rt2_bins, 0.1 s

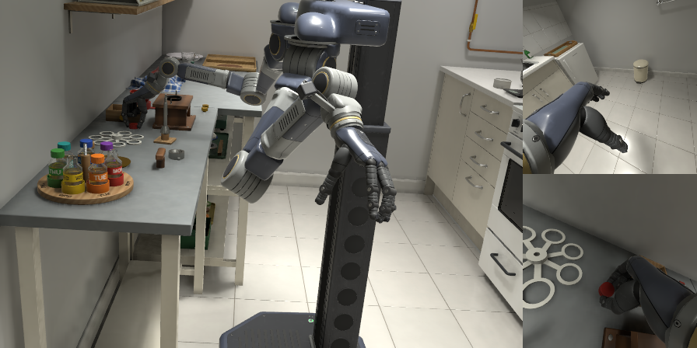R 581 -425 15, 4 17 -99, 97 -24 0, 14, tips 15 25 124, 15 65 125, 6 43 72, -10 40 63, -21 39 57. L 63 645 185, 24 34 -91, 64 -76 -12, 96, tips 15 12 123, 21 -106 124, 4 -106 125, -13 -107 122, -28 -104 102. Base. Camera 289 1512 546, -8 -94 -34, -100 6 7

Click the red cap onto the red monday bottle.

0 128 128 128 128 128 128 255 128 128 128 128 128 128 128 128 127 128 128 127 128 128 127 128 128 128 128 128 128 0 128 128 128 128 128 128 128 128 128 128 128 128 128 128 128 128 128 128
